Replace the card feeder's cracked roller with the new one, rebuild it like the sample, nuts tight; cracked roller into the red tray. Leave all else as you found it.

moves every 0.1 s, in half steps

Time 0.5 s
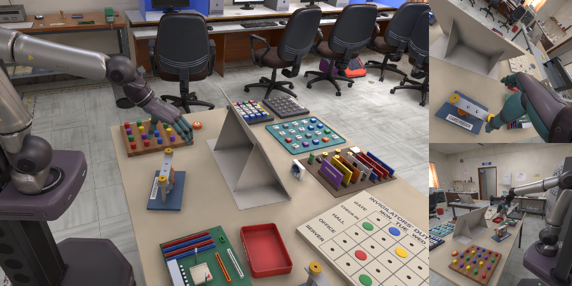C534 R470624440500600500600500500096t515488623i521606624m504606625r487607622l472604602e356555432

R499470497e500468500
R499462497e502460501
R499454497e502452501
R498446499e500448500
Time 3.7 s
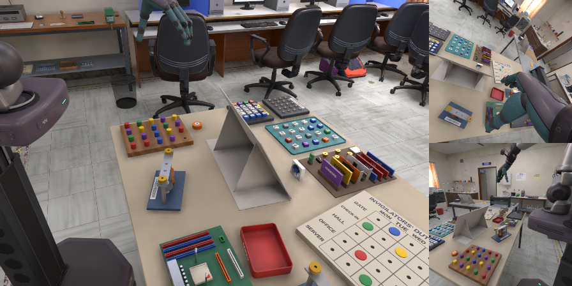C534 R470551440500600500600500500096t515488623i521606624m504606625r487607622l472604602e356484432

R499446497e500446500
R499448497e500446500
R498444499e500446500
R498446499e500446500
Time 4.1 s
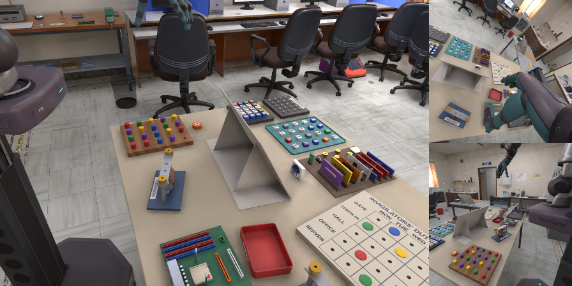C534 R470542440500600500600500500096t515488623i521606624m504606625r487607622l472604602e356474432

R498444499e500446500
R499446497e500446500
R499446497e500446500
R499450497e500446500
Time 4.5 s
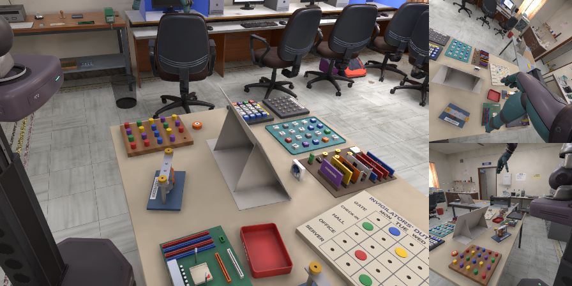C534 R470533440500600500600500500096t515488623i521606624m504606625r487607622l472604602e356465432

R498456499e502446501
R498464499e502452501
R498472499e502464501
R497480497e500478500
